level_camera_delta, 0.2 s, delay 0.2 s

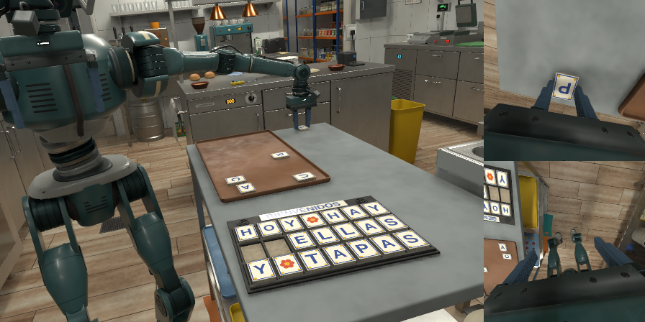R -305 102 560, 0 100 0, -83 0 -56, 110. L 203 387 1346, 0 100 1, -95 0 -30, 39. Base. Camera 404, -3 36 93, 100 9 0

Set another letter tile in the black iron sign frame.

L500487499500500500461 B500500500
